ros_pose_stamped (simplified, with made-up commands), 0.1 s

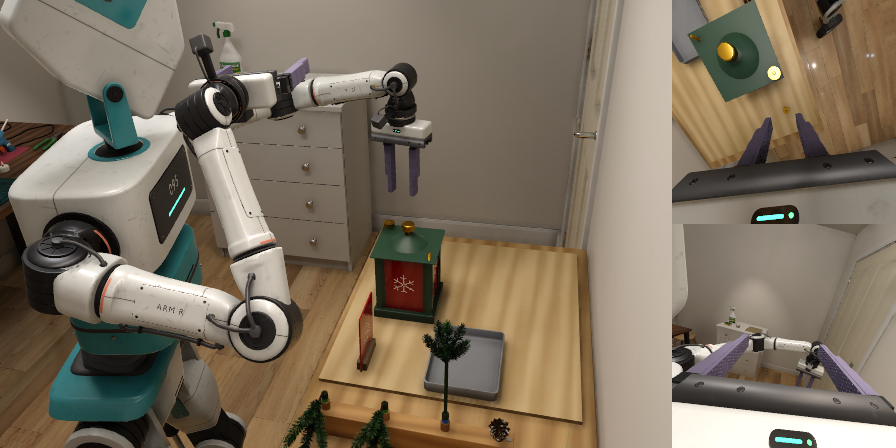R 311 111 605, 17 98 -7, 98 -16 9, 128. L 546 378 232, 1 0 -100, -89 45 -1, 44. Base. Camera 524 -963 924, -9 86 -50, 100 6 -7
right_pose: {position: {x: 0.3109, y: 0.1106, z: 0.6054}, orientation: {x: -0.536, y: -0.497, z: -0.541, w: 0.416}}
right_gripper: {position: 0.1280}
left_pose: {position: {x: 0.5464, y: 0.3781, z: 0.2318}, orientation: {x: -0.525, y: 0.851, z: -0.003, w: 0.002}}
left_gripper: {position: 0.0437}
base: {forward: 0.0000, left: 0.0000, turn_left: 0.000}

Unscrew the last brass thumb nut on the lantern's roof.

right_pose: {position: {x: 0.3111, y: 0.1107, z: 0.6053}, orientation: {x: -0.536, y: -0.497, z: -0.541, w: 0.416}}
left_pose: {position: {x: 0.5315, y: 0.3422, z: 0.2438}, orientation: {x: -0.312, y: 0.950, z: 0.003, w: -0.001}}
base: {forward: -0.0002, left: 0.0000, turn_left: 0.000}
